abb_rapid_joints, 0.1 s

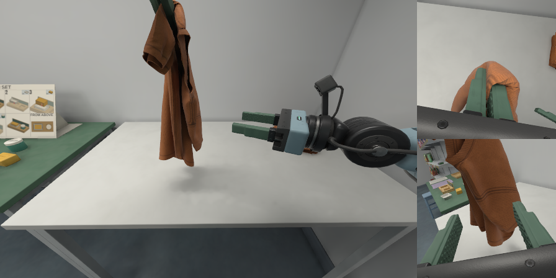R joints 149 58 -107 122 -69 -1 -8, 537 -80 1077, 47 88 -5, 88 -47 0, 64. L joints 163 16 -76 68 -96 94 44, 604 80 1268, 70 -11 -71, -16 -99 0, 4. Torso joints 288. Base. Head 0 31. Camera 240 0 1211, 85 0 -52, 0 -100 0
T_ROB_R: MoveAbsJ [149.4,58.2,-107.4,122.5,-69.3,-0.7,-7.9], vmax, fine, tool0;
T_ROB_R: g_MoveTo 64.5;
T_ROB_L: MoveAbsJ [162.8,16.4,-75.7,68.2,-96.1,94.5,44.2], vmax, fine, tool0;
T_ROB_L: g_MoveTo 4.0;
Set_torso [287.9];
Set_base [0.0,0.0,0.0];
Set_head [0.0,31.3];

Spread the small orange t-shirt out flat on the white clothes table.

T_ROB_R: MoveAbsJ [161.9,55.2,-122.6,124.8,-55.7,-9.5,-17.4], vmax, fine, tool0;
T_ROB_L: MoveAbsJ [164.1,13.7,-78.3,65.9,-98.3,96.9,50.0], vmax, fine, tool0;
T_ROB_L: g_MoveTo 0.5;
